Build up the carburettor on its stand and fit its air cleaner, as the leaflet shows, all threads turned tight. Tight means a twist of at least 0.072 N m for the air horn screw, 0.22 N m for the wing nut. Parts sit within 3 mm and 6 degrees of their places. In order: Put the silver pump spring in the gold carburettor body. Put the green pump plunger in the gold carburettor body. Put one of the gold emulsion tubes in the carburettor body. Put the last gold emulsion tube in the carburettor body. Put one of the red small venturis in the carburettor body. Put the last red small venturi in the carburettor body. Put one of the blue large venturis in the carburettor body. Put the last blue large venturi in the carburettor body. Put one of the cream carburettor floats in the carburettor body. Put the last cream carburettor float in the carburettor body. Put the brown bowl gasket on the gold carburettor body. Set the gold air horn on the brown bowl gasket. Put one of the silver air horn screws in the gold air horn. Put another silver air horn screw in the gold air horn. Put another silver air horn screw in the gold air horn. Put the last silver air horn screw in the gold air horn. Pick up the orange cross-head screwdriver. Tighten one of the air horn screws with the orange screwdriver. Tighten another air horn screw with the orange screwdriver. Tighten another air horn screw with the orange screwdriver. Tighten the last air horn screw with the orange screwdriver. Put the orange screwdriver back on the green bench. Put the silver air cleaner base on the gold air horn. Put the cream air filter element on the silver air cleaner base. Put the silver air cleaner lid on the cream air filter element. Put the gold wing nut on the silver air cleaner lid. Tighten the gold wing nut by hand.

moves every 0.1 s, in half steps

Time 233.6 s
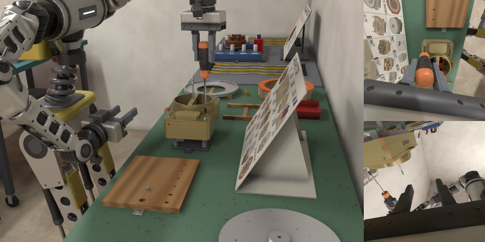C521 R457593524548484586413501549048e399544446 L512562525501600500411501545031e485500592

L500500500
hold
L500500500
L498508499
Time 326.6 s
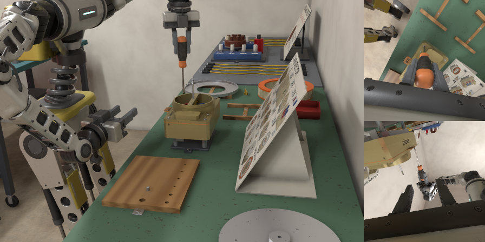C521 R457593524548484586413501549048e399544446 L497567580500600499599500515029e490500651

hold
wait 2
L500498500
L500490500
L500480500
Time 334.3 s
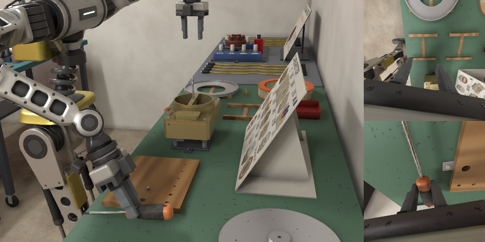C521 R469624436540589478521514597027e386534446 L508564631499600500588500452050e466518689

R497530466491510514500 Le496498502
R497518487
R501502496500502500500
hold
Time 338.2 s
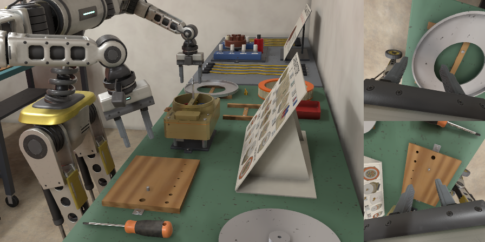C521 R470593467519598509408521467046e390531445 L507621686500600500597500476069e443535699

R500468531491442508500
R500468528490442510500
R500470528490442510500
R500468528491442508500
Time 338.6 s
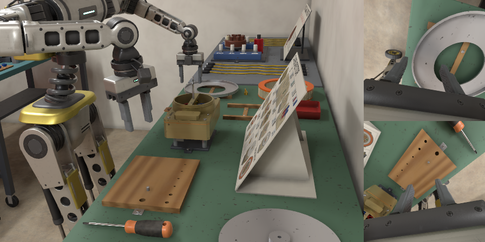C521 R470586474509599507431511429046e398528445 L507621686500600500597500476069e443535699

R500468528489442507500
R500470528489442507500
R501476527491446508500e536480504
R500498518492462506500 Le502498501
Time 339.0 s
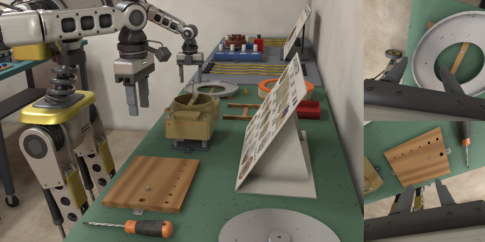C521 R470579480501600502468502405046e406525445 L507621686500600500597500476069e443535699

R500518510497480503500
R500518503
R500508500500500500500
hold
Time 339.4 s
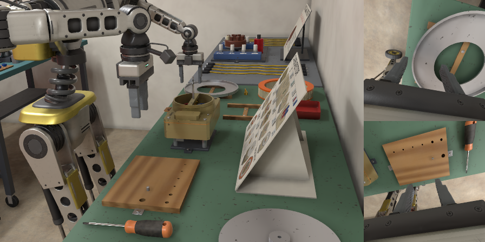C521 R470582481500600500476500403046e408524446 L507621686500600500597500476069e443534699

hold
R500500500500500500500 L501514498
L501530498
L500534500
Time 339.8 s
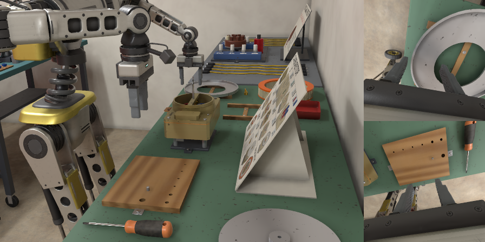C521 R470582482500600500476500403046e408524446 L507625686500600500597500476069e446534699

L500530500
L500518500
hold
hold
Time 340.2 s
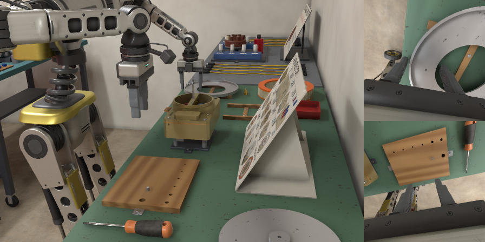C521 R470582482500600500476500403046e408524446 L507629686500600500597500476069e448534698

L498500499500500500468
L500500500
hold
hold
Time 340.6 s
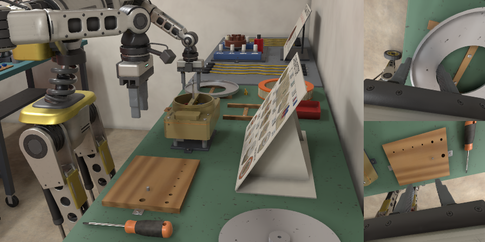C521 R470582482500600500476500403046e408524446 L507629686500600500597500476054e448534698

hold
hold
L500488500
L500474500
L501468498
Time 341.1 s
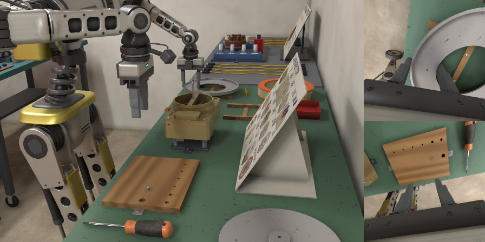C521 R470582482500600500476500403046e408524446 L507626686499600500597501476054e447534699

L501464496
L497460482
L495454462e484494507
L490450437
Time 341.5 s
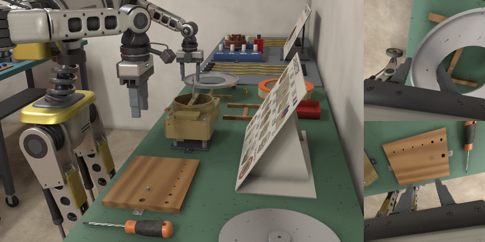C521 R470582482500600500476500403046e408524446 L506617680499600500597501476054e443533700

L483448416
L482448408
L482448408
L482446408
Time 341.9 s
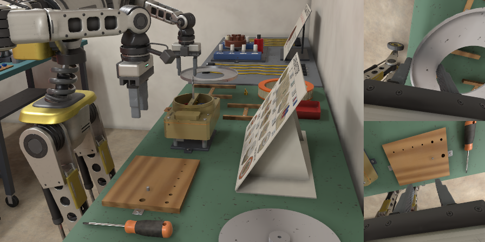C521 R470582482500600500476500403046e408524446 L502605660499600501597501476054e444532699

L481446407
L481448407
L484448406
L484446406
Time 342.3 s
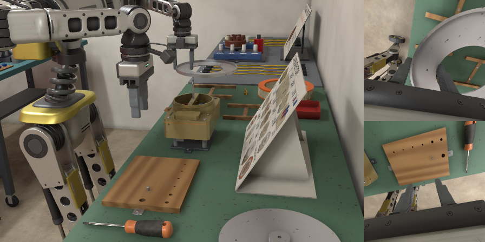C521 R470582482500600500476500403046e408524446 L498594639499600501597501476054e453530696

L481448407498500499500
L481450407
L482450405
L482454402e575464443
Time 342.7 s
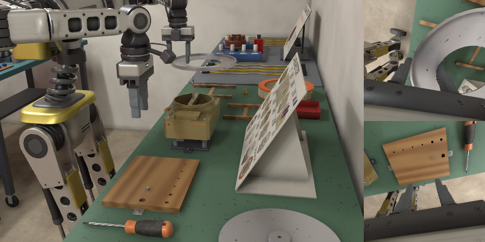C521 R470582482500600500476500403046e408524446 L494583618499600500597501476054e469526688

L482458402e573458433
L482462402e569458422
L482466400
L481472397
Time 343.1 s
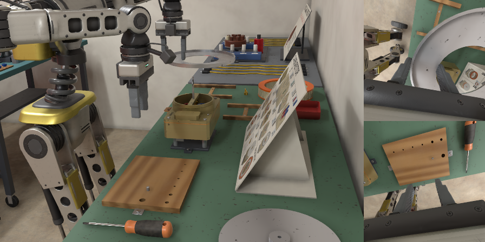C521 R470582482500600500476500403046e408524446 L490575596499600501597501476054e486517670

L480480395
L480488395
L478494394e533480390
L480500395e523484390
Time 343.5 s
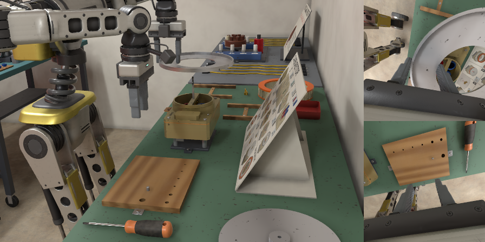C521 R470582482500600500476500403046e408525446 L485573572499600501597501476054e496512646

L482508402e515494396
L484528428e509506420
L490548456e508520449
L498558480
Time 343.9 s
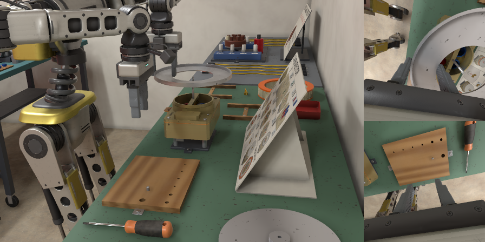C521 R470582481500600500476500403046e408524446 L482581558499600500597501476054e499514628

R500500500 L502562494
L501560498
L502550501
L500526503
